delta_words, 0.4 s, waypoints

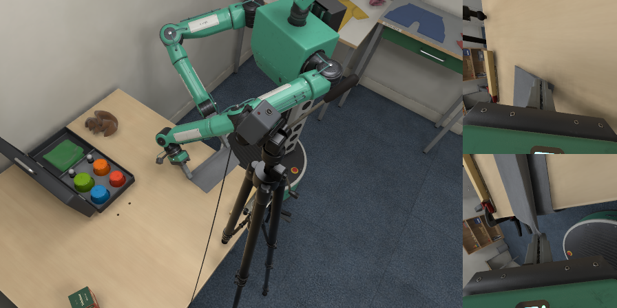R 125 1393 1048, 52 70 -48, -51 71 48, 2. L -47 1396 862, 52 70 -49, -51 72 48, 2. Base. Camera 1418, 9 81 58, 99 -11 0

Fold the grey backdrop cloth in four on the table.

R right 0 tipnear 2 tipright 3 close 2 L up 1 tipnear 2 cw 1 tipright 2 close 2 B500500500
